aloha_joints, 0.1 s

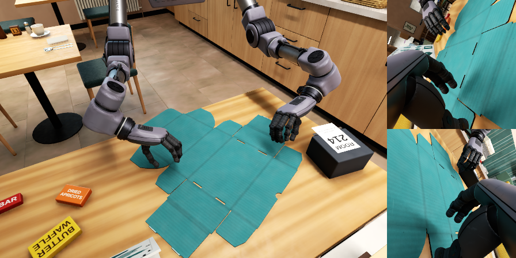R joints 42 8 57 59 -82 -98, 659 -193 43, 36 23 -90, 0 97 24, 50, tips 15 15 124, 23 79 125, 5 79 125, -14 79 122, -35 80 109. L joints 45 8 52 59 -79 -103, 677 189 42, 41 -22 -88, 0 97 -24, 50, tips 15 -15 124, 23 -79 126, 5 -80 125, -14 -79 122, -35 -80 109. Torso joints 438. Base. Camera 1139 -215 567, -74 17 -66, 26 96 -4
[0.777, 0.132, 0.912, 1.022, -1.376, -1.790, 0.52, 0.015, -0.015, 0.124, 0.023, -0.079, 0.126, 0.005, -0.080, 0.125, -0.014, -0.079, 0.122, -0.035, -0.080, 0.109, 0.731, 0.146, 1.003, 1.024, -1.438, -1.714, 0.52, 0.015, 0.015, 0.124, 0.023, 0.079, 0.125, 0.005, 0.079, 0.125, -0.014, 0.079, 0.122, -0.035, 0.080, 0.109, 0.438, 0.000, 0.000, 0.000]

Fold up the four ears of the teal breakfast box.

[0.790, 0.129, 0.812, 1.040, -1.317, -1.877, 0.52, 0.015, -0.014, 0.124, 0.023, -0.079, 0.126, 0.005, -0.080, 0.125, -0.014, -0.080, 0.122, -0.035, -0.080, 0.109, 0.738, 0.141, 0.914, 1.037, -1.386, -1.793, 0.52, 0.015, 0.015, 0.124, 0.023, 0.079, 0.126, 0.005, 0.080, 0.125, -0.014, 0.079, 0.122, -0.035, 0.080, 0.109, 0.438, 0.000, 0.000, 0.000]
